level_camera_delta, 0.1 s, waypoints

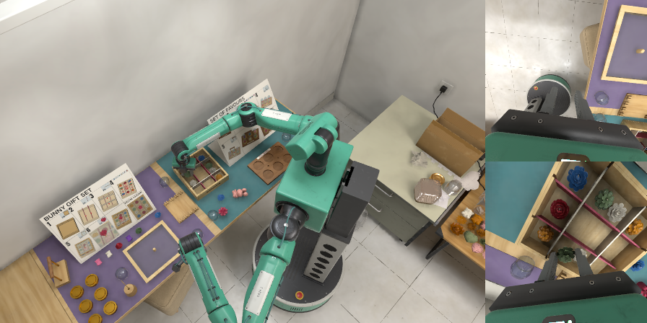R -322 1567 933, 0 100 0, 99 0 -11, 36. L -216 1452 438, 1 100 -1, -62 1 78, 35. Base. Camera 1630, -2 84 54, 100 2 0

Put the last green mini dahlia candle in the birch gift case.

R500519499499501500464 L500500500500499500500 B500500501
